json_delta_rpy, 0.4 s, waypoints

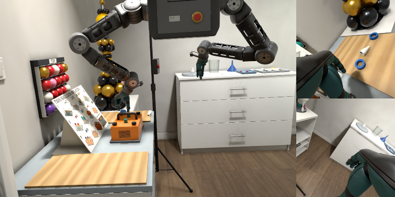R 370 -139 254, 0 0 -100, 100 -1 0, 96, tips 15 -12 123, 21 106 124, 4 106 125, -13 107 122. L 155 365 99, -1 0 -100, -54 -84 0, 40, tips 15 -8 125, 15 -84 126, 6 -43 74, -10 -40 66. Base. Camera -1239 100 476, 97 7 -22, 6 -100 -6

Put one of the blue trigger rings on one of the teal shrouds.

{"right": {"position": {"x": -0.2, "y": -0.2, "z": -0.1}}, "left": {"position": {"x": 66.5, "y": 42.6, "z": -44.6}, "rotation": {"roll": 0.0, "pitch": 0.1, "yaw": 3.8}, "grip": 0.36, "thumb": {"thumb_x": 0.0, "thumb_y": -4.4, "thumb_z": 0.0}, "index": {"index_x": 0.0, "index_y": 6.2, "index_z": 0.0}, "middle": {"middle_x": 0.0, "middle_y": 0.0, "middle_z": -0.1}, "ring": {"ring_x": -0.1, "ring_y": -0.6, "ring_z": -0.5}}, "base": {"forward": -0.2, "left": 0.0, "turn_left": 0.0}}
